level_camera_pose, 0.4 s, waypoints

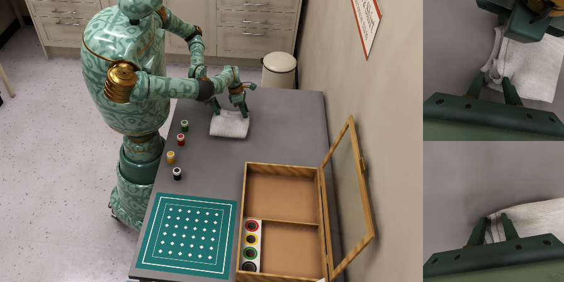R 147 1242 1375, 36 91 -21, -15 -16 -98, 34. L 16 1242 1399, 43 88 -19, -7 -17 -98, 41. Base. Camera 1261, -1 72 69, 100 1 0
R537811594536591479485484402034 L504810600543588481493483402041 B500500500

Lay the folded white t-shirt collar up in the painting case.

R537811592535591479485484402025 L505811598543588482493483402029
